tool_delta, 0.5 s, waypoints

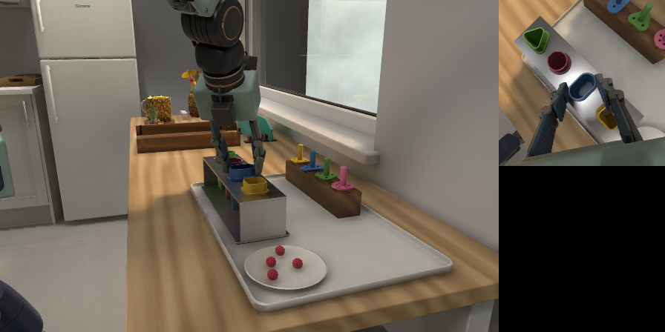R -16 204 711, 12 87 47, 98 -2 -22, 50. Camera 323, 0 29 96, 100 1 0

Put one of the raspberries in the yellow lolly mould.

R496500505500500500511
